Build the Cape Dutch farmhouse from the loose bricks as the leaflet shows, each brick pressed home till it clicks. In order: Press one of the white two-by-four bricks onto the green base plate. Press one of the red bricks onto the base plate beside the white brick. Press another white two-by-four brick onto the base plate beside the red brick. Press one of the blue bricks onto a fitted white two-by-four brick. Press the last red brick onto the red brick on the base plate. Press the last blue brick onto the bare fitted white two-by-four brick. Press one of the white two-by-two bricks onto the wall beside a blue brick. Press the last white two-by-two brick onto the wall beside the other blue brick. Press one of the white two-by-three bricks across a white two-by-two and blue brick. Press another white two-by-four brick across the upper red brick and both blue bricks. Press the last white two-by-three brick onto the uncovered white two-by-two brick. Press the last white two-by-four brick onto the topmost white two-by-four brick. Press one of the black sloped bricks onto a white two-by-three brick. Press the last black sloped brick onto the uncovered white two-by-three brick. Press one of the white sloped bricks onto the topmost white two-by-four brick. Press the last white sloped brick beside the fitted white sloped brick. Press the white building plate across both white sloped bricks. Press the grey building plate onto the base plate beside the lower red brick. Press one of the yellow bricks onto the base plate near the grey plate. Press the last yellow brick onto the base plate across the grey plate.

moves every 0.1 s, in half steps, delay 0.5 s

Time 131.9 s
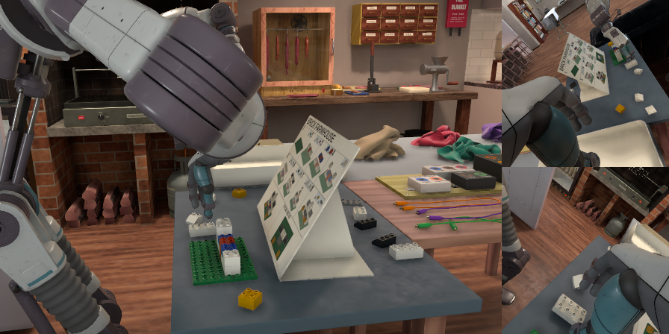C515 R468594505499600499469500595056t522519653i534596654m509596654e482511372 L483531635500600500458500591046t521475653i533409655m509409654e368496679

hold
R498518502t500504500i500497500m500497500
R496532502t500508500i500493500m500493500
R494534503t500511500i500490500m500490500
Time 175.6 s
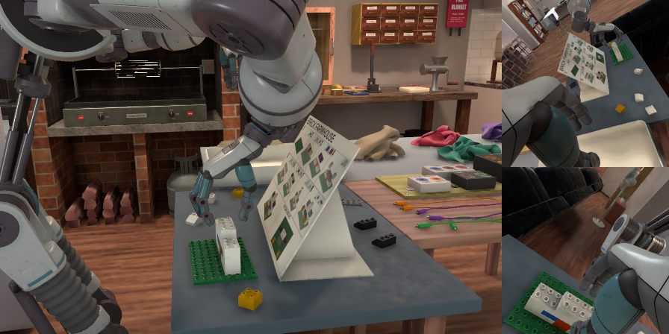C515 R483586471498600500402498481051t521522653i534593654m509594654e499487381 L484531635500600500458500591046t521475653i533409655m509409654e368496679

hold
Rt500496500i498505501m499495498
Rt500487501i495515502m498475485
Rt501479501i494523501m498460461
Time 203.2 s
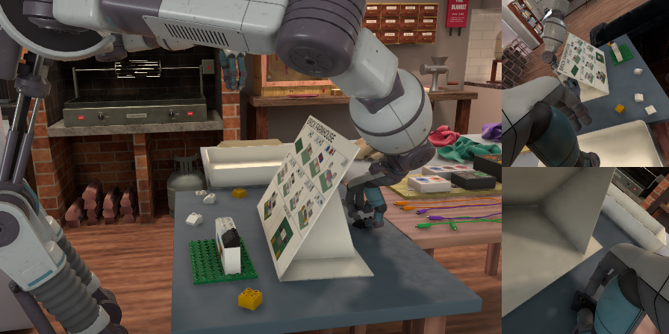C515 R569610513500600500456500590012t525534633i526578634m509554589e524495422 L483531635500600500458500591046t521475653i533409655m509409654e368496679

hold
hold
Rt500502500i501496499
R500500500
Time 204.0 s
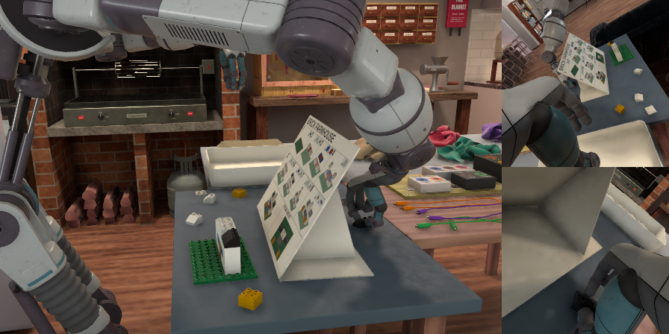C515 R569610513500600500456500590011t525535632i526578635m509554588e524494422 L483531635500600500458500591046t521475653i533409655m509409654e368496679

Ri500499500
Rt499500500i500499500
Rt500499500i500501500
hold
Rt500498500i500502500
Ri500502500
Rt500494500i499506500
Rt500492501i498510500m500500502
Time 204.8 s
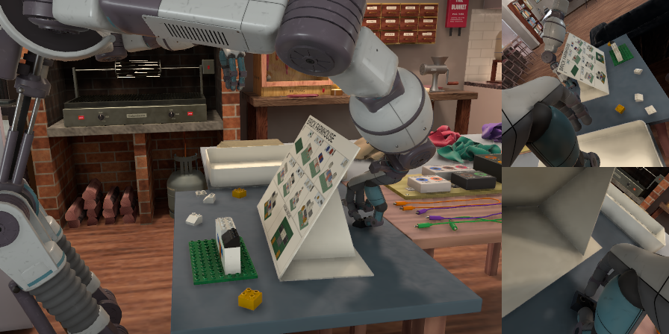C515 R569610513500600500456500590010t525535633i527577635m509554588e524494422 L483531635500600500458500591046t521475653i533409655m509409654e368496679

Rt500494500m500500503
Rt500499500m500500504
hold
hold
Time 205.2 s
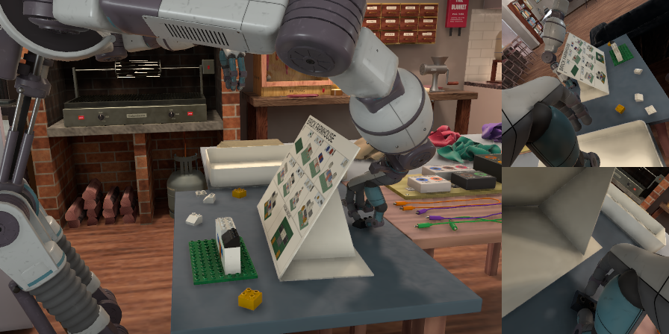C515 R569610513500600500456501590013t524533633i527578635m509554588e524494422 L483531635500600500458500591046t521475653i533409655m509409654e368496679

hold
hold
R500502500
R500508498
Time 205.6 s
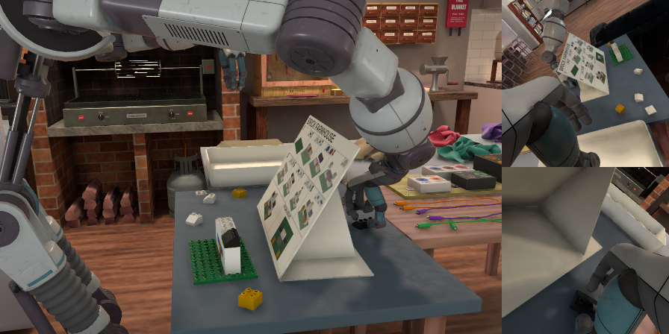C515 R569610513500600499456501590024t524526633i525588635m509554591e524494422 L483531635500600500458500591046t521475653i533409655m509409654e368496679

R502510498
hold
hold
R498500500
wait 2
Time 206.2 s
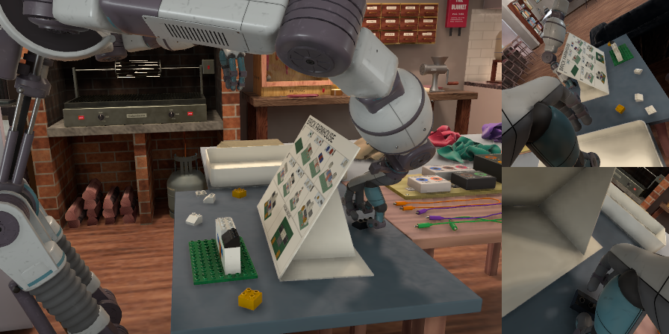C515 R569611513500600499456501590023t524528633i525588635m509554592e524495422 L483531635500600500458500591046t521475653i533409655m509409654e368495679

hold
Rt500504500i501497500
Rt500507500i501493500
Rt500510500i501490500
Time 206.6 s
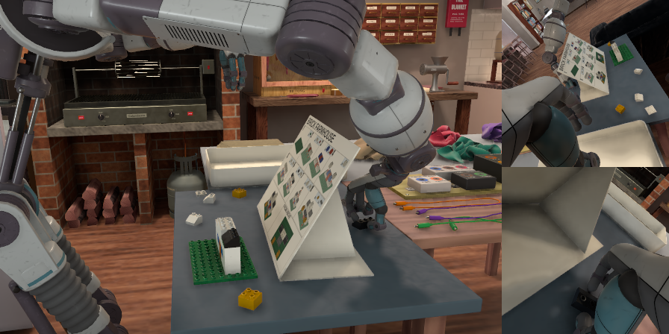C515 R569611513500600500456501590023t524528633i525588635m509554592e524495422 L483531635500600500458500591046t521475653i533409655m509409654e368496679

Rt500510500i501489500
Rt500505500i500498500
Rt500499498i501496497m500500499
Rt501504496i502491494m500500496
Rt501508495i503486493
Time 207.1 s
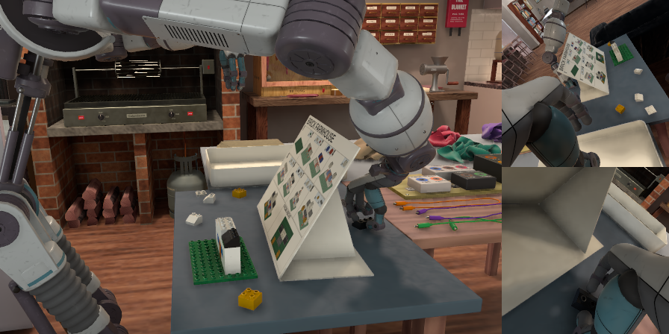C515 R569611513500600499456501590017t524532633i526584635m509554592e524495422 L483531635500600500458500591046t521475653i533409655m509409654e368496679

Rm500500496
Rt500512496i502485494m500500496
R500496500m500500496
R500480500m500500496
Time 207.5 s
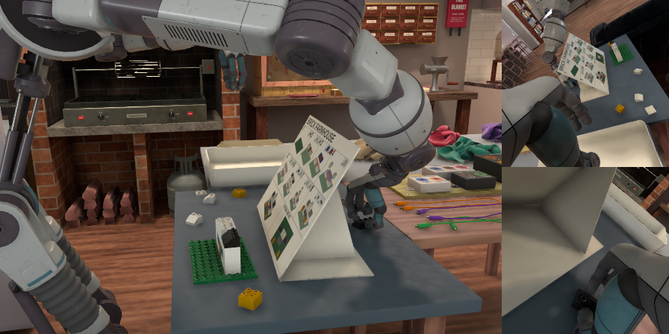C515 R569611513500600500456500590013t524534633i526581635m509554592e524495422 L483531635500600500458500591046t521475653i533409655m509409654e368496679

R500456500m500500496
R502428500502498500500e497458480
R500408500m500500496e497448476
R502394500e495442472
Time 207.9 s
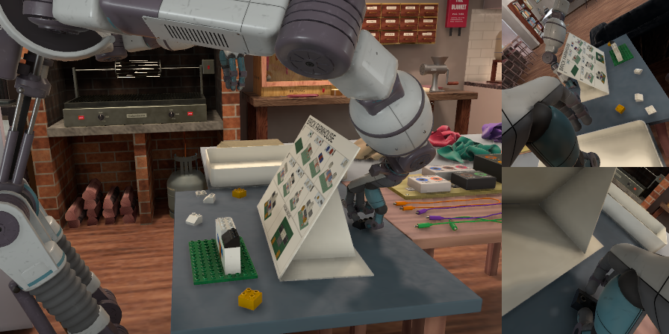C515 R569611513500600500456501590013t525534632i526581635m509554587e524495422 L483531635500600500458500591046t521475653i533409655m509409654e368496679

R500390500e493444473
R502384500m500501499e491444473
R500384500e489446475
R500386500e489450479
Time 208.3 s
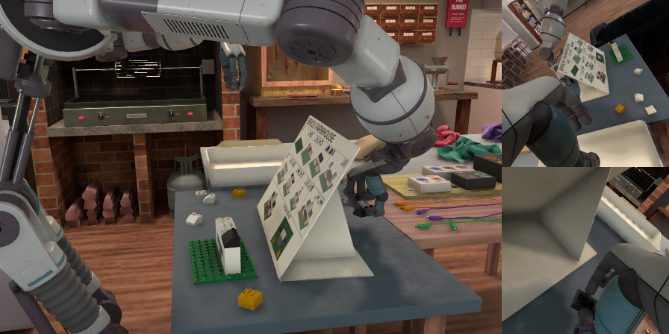C515 R569601513501600500455500589013t525534633i526580636m509554582e523491419 L484531635500600500458500591046t521475653i533409655m509409654e368495679

R498386500e490448483
R490388501e488452481
R480390501498496502500e485456480
R458400503500478502500e491464489
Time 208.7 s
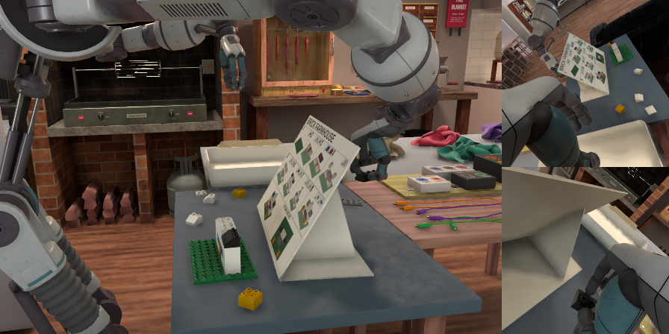C515 R569577513501600500455500589013t525534633i526580636m509555579e522478413 L483531635500600500458500591046t521475653i533409655m509409654e368496679

R434416502500460502500e493472493
R413440495500450502500e493480491
R399462483500446502500e490488485
R393484469500446502500e485496476
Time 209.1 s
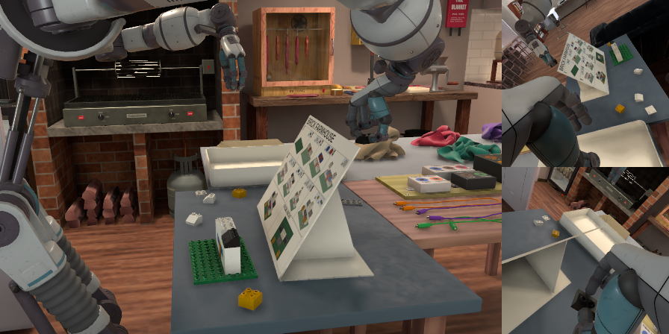C515 R568557513501600500455500589013t525534633i526580636m509555579e519468408 L483531635500600500458500591046t521475653i533409655m509409654e368495679

R392496459498446502500e485500476
R395506453499446504500e485506474
R395510451499446504500e485508474
R395514451499448504500e485508476
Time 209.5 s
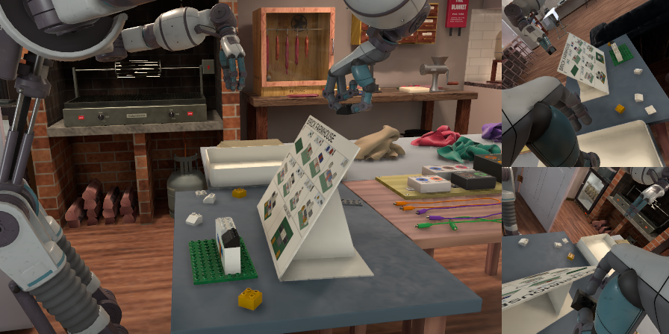C515 R553538513500600501432500573013t525534633i526580636m509555579e516461405 L483531635500600500458500591046t521475653i533409655m509409654e368496679

R395512453498448502500e485506478
R394514455501446504500i503484492e488504481
R392518457499446504500e492504487
R390522461499450504500e495506491
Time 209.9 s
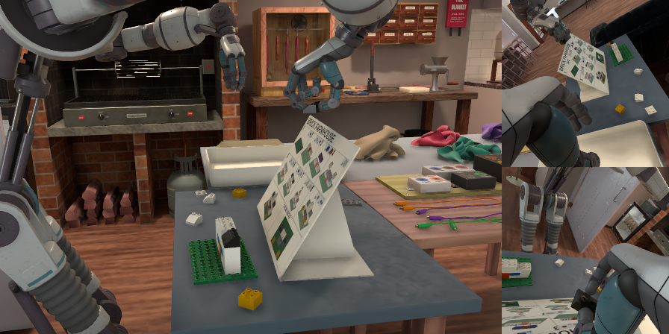C515 R531537504500600501410500543013t525534633i526580636m509555579e513461399 L483531635500600500458500591046t521475653i533409655m509409654e368495679

R393526467498456502500e497510492
R399542470498472502500e497518492
R410562475e494528487
R435584482e499536494
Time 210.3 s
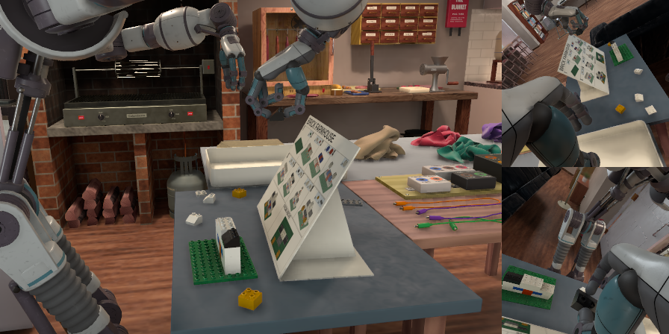C515 R509539495499600501400499507013t525534633i526580636m509555579e509462394 L483531635500600500458500591046t521475653i533409655m509409654e368495679

R461600491e509536507
R481614494e516542518
R494612499e519542522
R500604502e519538524
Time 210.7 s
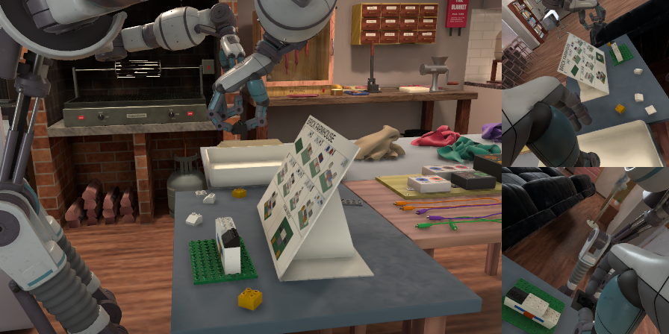C515 R488546488499600500402499481013t525534633i526580636m509555579e508464392 L483531635500600500458500591046t521475653i533409655m509409654e368495679

R500596500e517536524
R500580500e512532519
R500566498e510526517
R498552500e507524511
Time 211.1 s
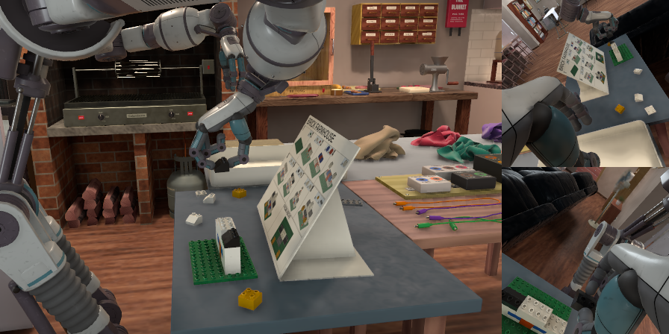C515 R480565486498600500402498481013t525534633i526580636m509555579e509472393 L483531634500600500458500591046t521475653i533409655m509409654e368496679

R500536500e505514509
R500518500
R500506500
hold
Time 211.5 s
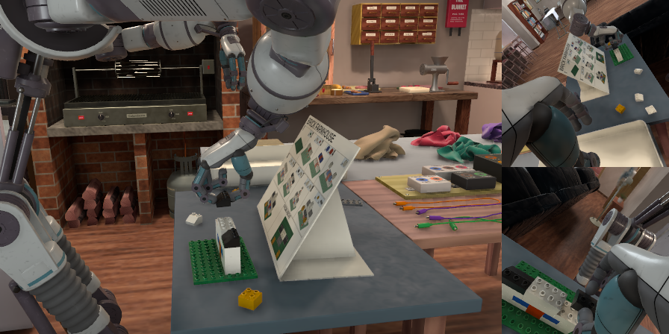C515 R481584486497600500402497481013t525534633i526580636m509555579e513480399 L484531635500600500458500591046t521475653i533409655m509409654e368495679

hold
hold
R501504496
R503506492498498502500e495514493
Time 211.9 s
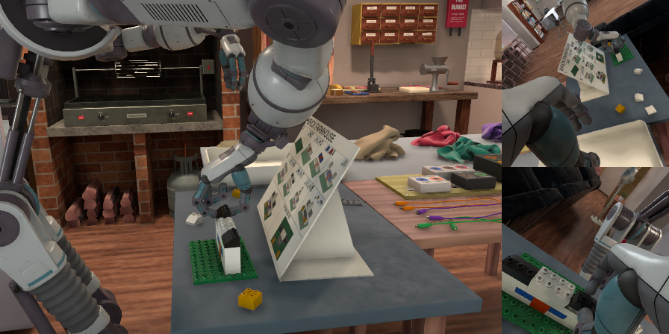C515 R481593486498600500402498481013t525534633i526580636m509555579e515483401 L484531635500600500458500591046t521475653i533409655m509409654e368495679

R503508492e493520491
R501508496t500511496i503484491e493520493
R500510500
R500514500
R500520500
R500528500
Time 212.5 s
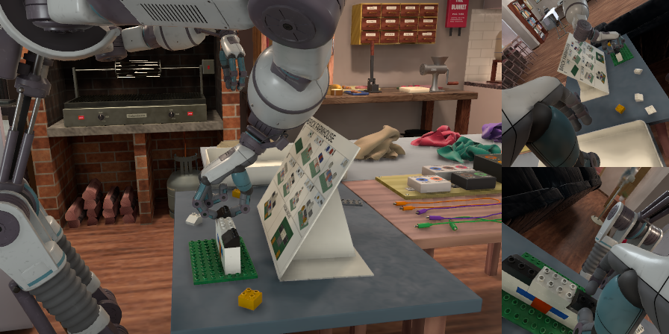C515 R481593485497600500402497481013t525534633i526580636m509555579e514484400 L483531635500600500458500591046t521475653i533409655m509409654e368495679

R500524498t501512495i503485494
R500522498
hold
hold
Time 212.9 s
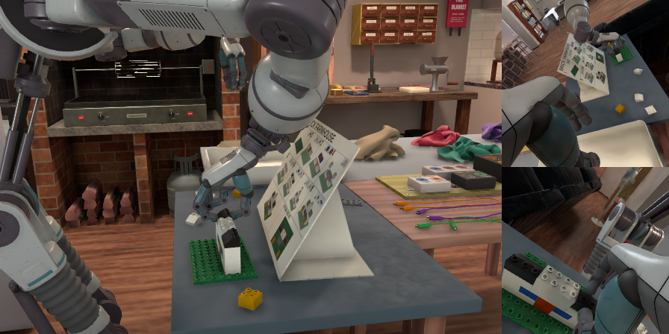C515 R481595485497600499402497481013t525534633i526580636m509555579e513487400 L483531635500600500458500591046t521475653i533409655m509409654e368495679

R500510498t500509497i501489496
R500502500t500503499i500496499
R500500500t500499500i500500499
R500500500i500501500
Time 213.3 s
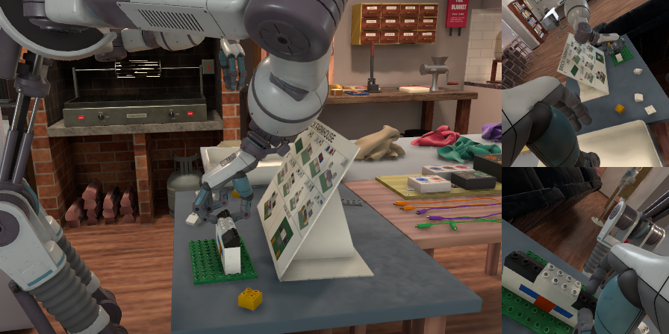C515 R481596485497600499402497481014t525534632i527581634m509555579e514488400 L483531635500600500458500591046t521475653i533409655m509409654e368495679

R500500500t500498500
Rt500498500i500501500
Rt500496500i500504500
R500498500t500493501i499508500m500499504
R500492500t499491504i498511502m500499508
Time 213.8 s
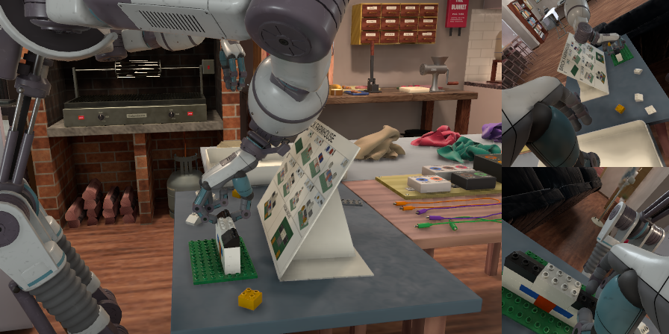C515 R481596485497600499402497481014t525534632i526581635m509555579e514488400 L484531635500600500458500591046t521475653i533409655m509409654e368496679

R500484500i498509504m500498509
R499470504m500500508
R498458512500498500500t499499501i499502502m500500506
R491460543500490500500e528486543
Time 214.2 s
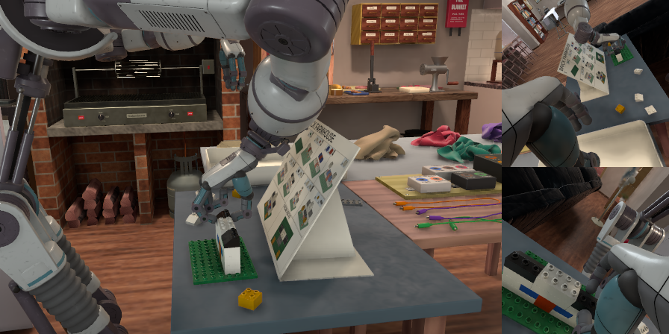C515 R481596485497600499402497481019t525530632i526584634m509555579e513488400 L483531635500600500458500591046t521475653i533409655m509409654e368495679

R485472576500480500500
R483492601500466500500m500500501e563532627
R480510611500456500500
R478522614500450500500
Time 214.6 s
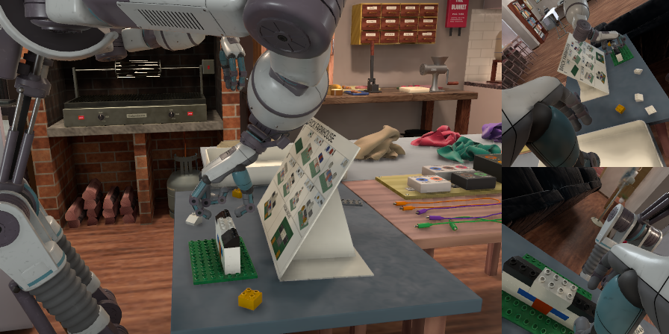C515 R481591485497600499402497481031t524522636i524594638m509554589e513487399 L483531635500600500458500591046t521475653i533409655m509409654e368495679

R478520614502448498500
R476522612502448498500e529524682
R476522612502448498500e516518677
R478522614502448500500e502518673
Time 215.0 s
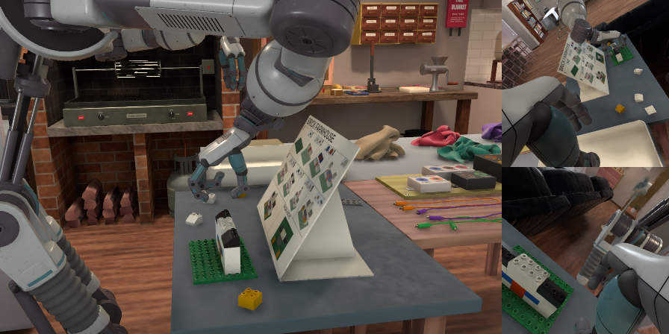C515 R479586498498600499406497467032t524522636i524594638m509554592e521487414 L483531634500600500458500591046t521475653i533409655m509409654e368495679

R478524612502448500500e489520665
R478522612504448498500e478516658
R478522610504448498500e468514647
R481522601504452498500e464512632
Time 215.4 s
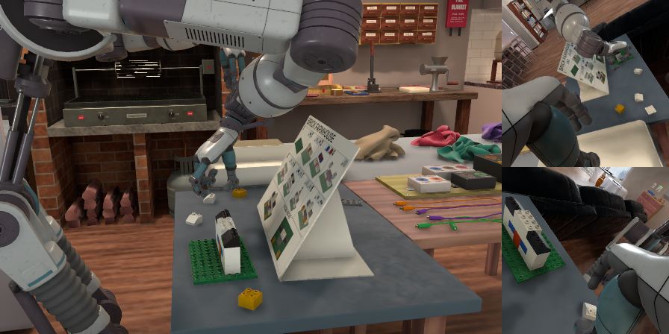C515 R474591524499600498427498432031t524522637i524594638m509554592e531495450 L484531635500600500458500591046t521475653i533409655m509409654e368496679

R483524589502458498500e464510611
R488528564502468500500e468512581
R493524541502476500500
R498516518
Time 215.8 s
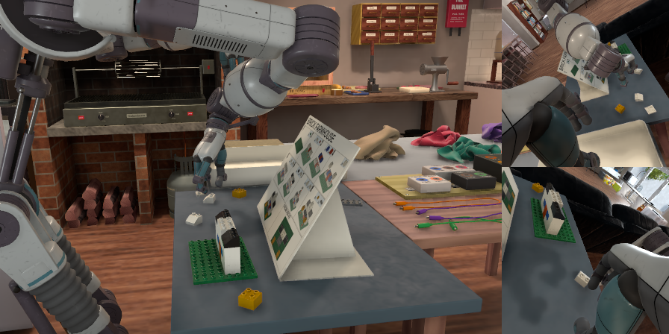C515 R470596548499600499457498410031t524522637i524594638m509554592e529499485 L484531635500600500458500591046t521475653i533409655m509409654e368495679

R499508504502494498500
hold
R502500498502500500500
hold
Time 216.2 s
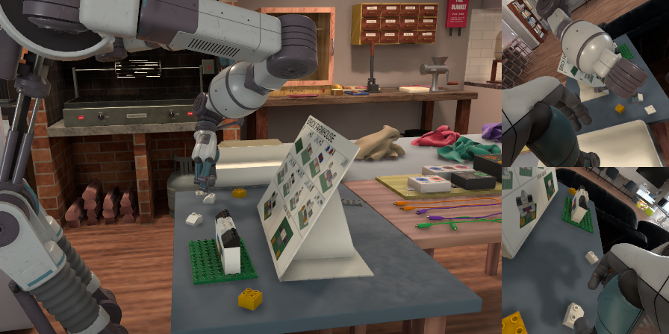C515 R467601565499600499484498401031t524522637i524594638m509554592e522501509 L483531635500600500458500591046t521475653i533409655m509409654e368496679

R500500500
hold
hold
R502524498t500501497i500499497
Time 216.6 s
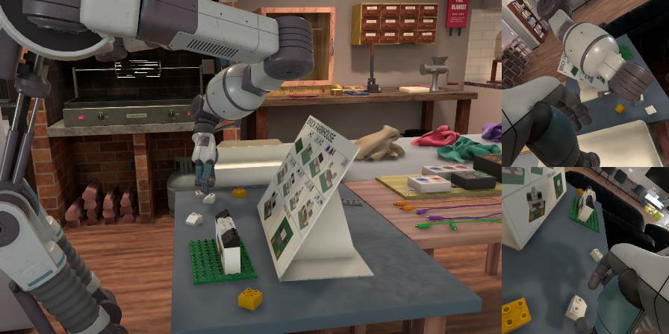C515 R466603566500600499489499401031t524522637i524594638m509554592e520502513 L483531635500600500458500591046t521475653i533409655m509409654e368495679

R504544498500498500500t500505497i501495497
R504544498t500508497i501492497
R502526502t500511499i501490499
R500512500i501489500
Ri501489500
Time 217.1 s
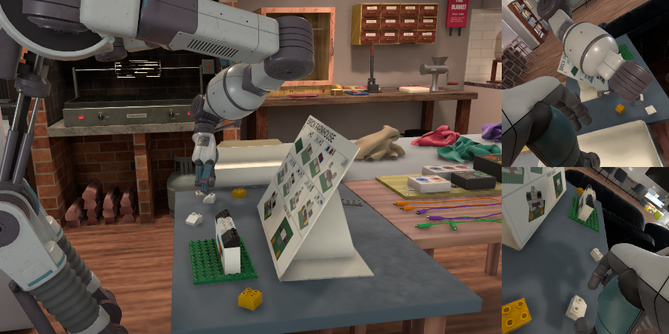C515 R466603566500600500488500401031t524522636i524594638m509554592e520502512 L483531635500600500458500591046t521475653i533409655m509409654e368495679

R500500500t500503500i500499500
Rt501500499i501497498m500500499
Rt501506496i501493495m500500496
Rt501509495i502488494
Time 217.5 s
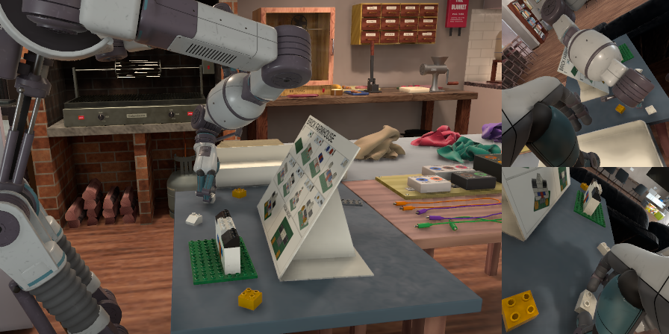C515 R467611566500600500489500401018t524531633i525585635m509554592e519507512 L484531635500600500458500591046t521475653i533409655m509409654e368495679

Rt501510496m500500496
Rt501512496i502486495m500500496
R500496500m500500496
R500480498m500500496
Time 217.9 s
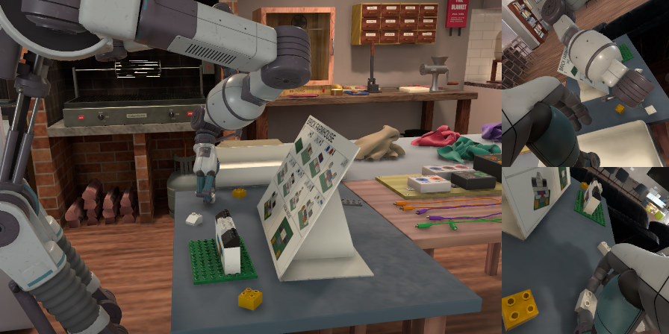C515 R467611566500600500489500401015t524533633i526581635m509554592e519507512 L483531635500600500458500591046t521475653i533409655m509409654e368495679

R503460492500502500500m500500496e511472493
R507446473500512500500e524464467
R510442448500524500500m500500496e534466437
R515452426500534500500e539474408
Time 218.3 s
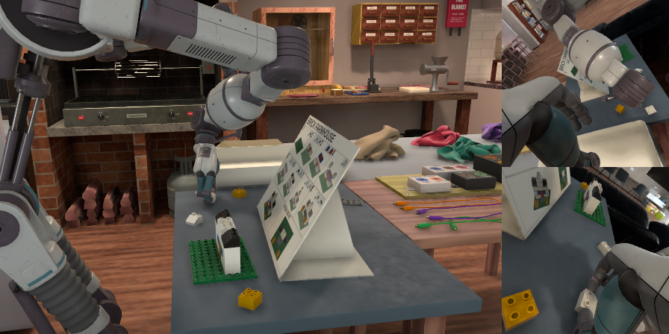C515 R467611566500600500489500401013t524534633i526580635m509554586e519507512 L483531635500600500458500591046t521475653i533409655m509409654e368495679

R517464411498538502500e537480393
R518472405498538502500m500502499e533484381
R518478403498538502500e527486376
R518480405498538500500e520486370
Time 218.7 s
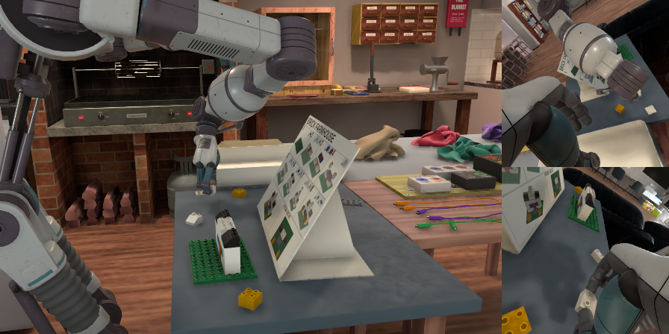C515 R468602562500600500483500401013t524534633i526580635m509554582e521503509 L483531635500600500458500591046t521475653i533409655m509409654e368495679

R518480405498540500500e513482367
R518480403498540500500e505482364
R518480403500538502500e496480359
R520480405500538502500e488478358
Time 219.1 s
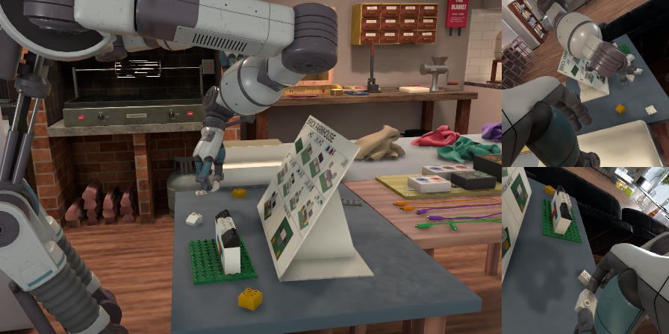C515 R471595544500600500458500409013t524534633i526580635m509555579e529498488 L484531635500600500458500591046t521475653i533409655m509409654e368496679

R518482405498538500500e480478357
R518480405498538500500e468480357
R518478405498538500500e457476354
R518480403498538502500e445478356
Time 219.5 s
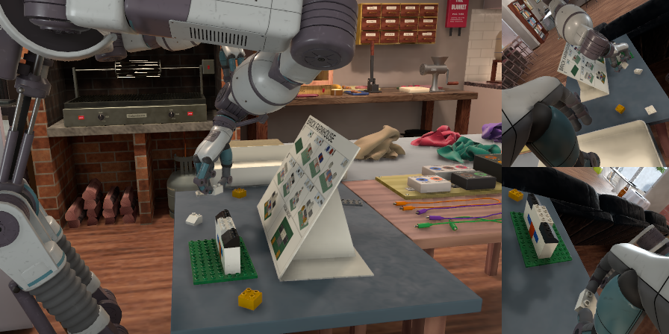C515 R474591524501600500435501424014t524534633i526580635m509556579e532494461 L483531635500600500458500591046t521475653i533409655m509409654e368496679

R518482403498538500500e436478359
R518484407500536500500e429476366
R515490413500534500500
R513502426498528500500
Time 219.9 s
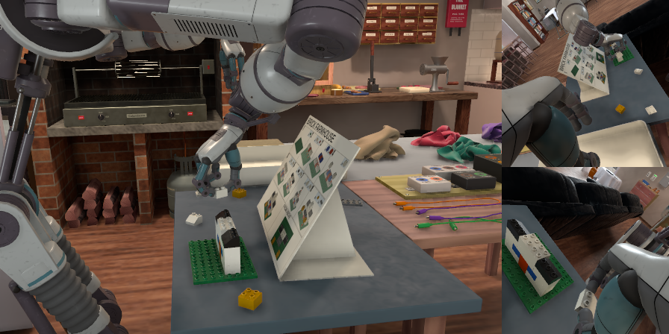C515 R478586505501600500416501445014t524534633i526580635m509556579e528489431 L484531635500600500458500591046t521475653i533409655m509409654e368496679

R511514442498522500500
R508524467498512500500
R504528487
R502518498
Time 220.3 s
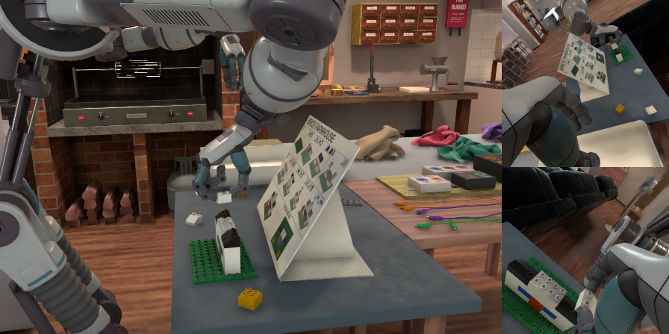C515 R481583485500600501405500469014t524534633i526580635m509556579e514484401 L483531635500600500458500591046t521475653i533409655m509409654e368495679

hold
R500500500
hold
hold
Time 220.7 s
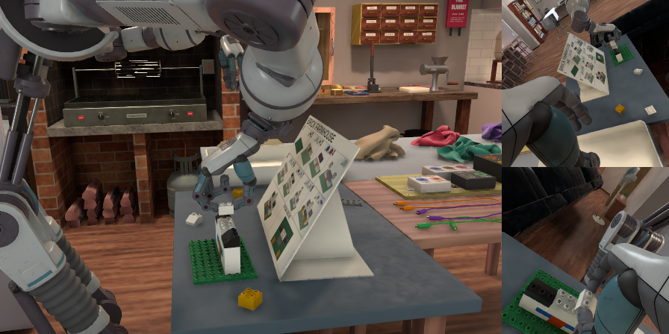C515 R483586475500600500402500482014t524534633i526580635m509556579e503484385 L483531634500600500458500591046t521475653i533409655m509409654e368496679

hold
Ri503485494
hold
hold
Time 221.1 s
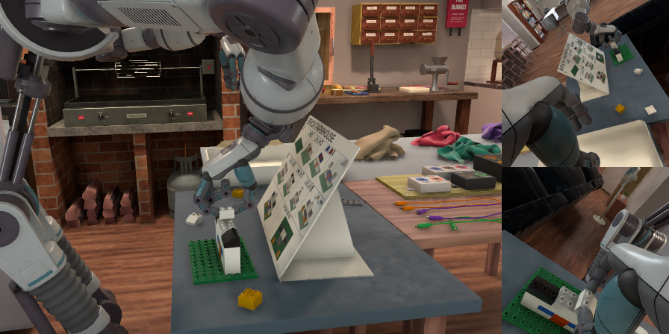C515 R483587475500600500402500482014t524534633i526580635m509556579e503485386 L483531635500600500458500591046t521475653i533409655m509409654e368496679

R498502500
R498506500
R498508500500500502500
R500508500
R500508500
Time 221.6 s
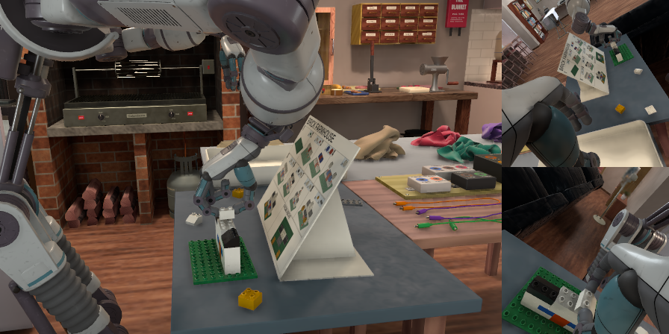C515 R483587475500600499402500482014t524534633i527580636m509556579e503485386 L483531635500600500458500591046t521475653i533409655m509409654e368496679

R500512500
R500518500
R500524500
R500524500
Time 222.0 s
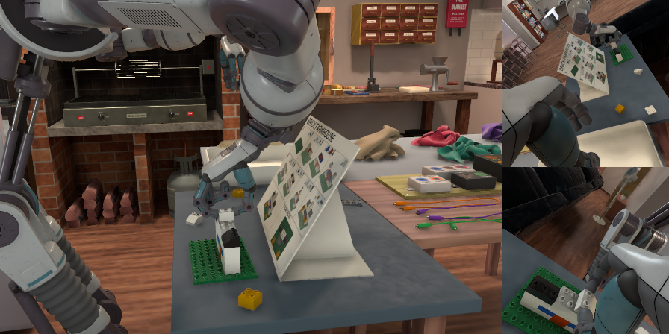C515 R483589475499600500402499482014t524534633i527580636m509556579e503486386 L483531635500600500458500591046t521475653i533409655m509409654e368496679

hold
hold
hold
R500506500
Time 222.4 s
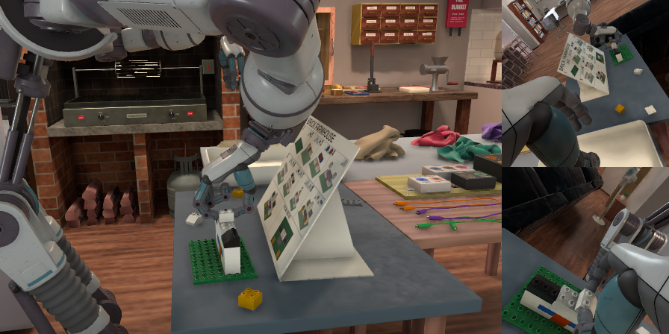C515 R483589475499600500402499482014t525534632i527580635m509556579e504486386 L483531635500600500458500591046t521475653i533409655m509409654e368496679

R500494500e502492502
R500492500
hold
hold
hold
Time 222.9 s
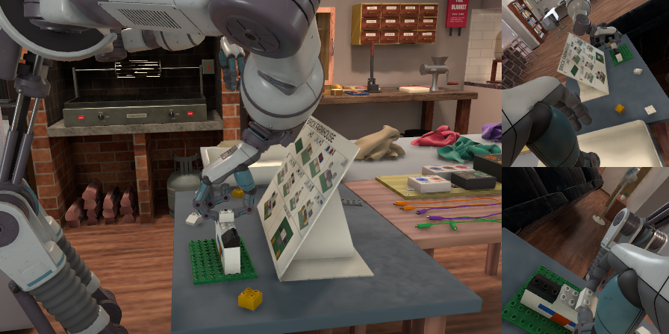C515 R483590475499600500402499482014t525534632i527581635m509556579e504486386 L483531635500600500458500591046t521475653i533409655m509409654e368496679

hold
hold
R500500500496502499500
R500502500494504497500
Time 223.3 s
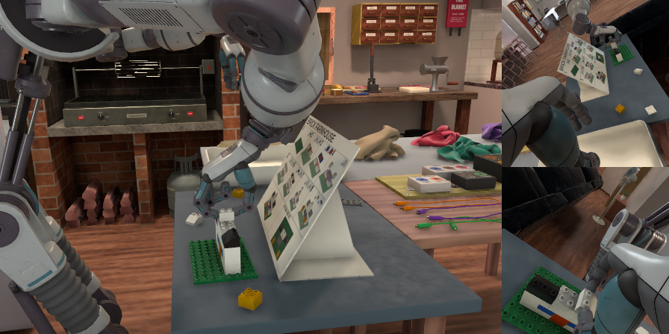C515 R483589475499600500402499482013t525534633i527580636m509556579e504485386 L483531635500600500458500591046t521475653i533409655m509409654e368496679

R500502502494504499500
R500504500
R500508500
R500514498
R500520500
